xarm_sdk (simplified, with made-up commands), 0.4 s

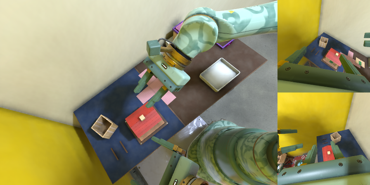R 426 206 309, 9 82 -57, 99 -11 -1, 46. L 302 322 272, 79 28 -55, 33 -95 0, 110. Base. Camera 284 262 712, 37 -12 -92, -67 -72 -17
right.set_servo_cartesian([426.1, 206.4, 308.9, -179.3, -55.5, 83.0])
right.set_gripper_position(353)
left.set_servo_cartesian([302.3, 322.4, 272.2, -179.6, -56.7, 18.7])
left.set_gripper_position(850)
base.move(0.0, 0.0, 0.0)

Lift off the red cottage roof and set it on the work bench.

right.set_servo_cartesian([426.5, 206.7, 262.9, -179.4, -55.5, 83.1])
left.set_servo_cartesian([302.4, 323.5, 226.2, -179.5, -56.8, 18.6])
base.move(-0.1, 0.1, 0.0)
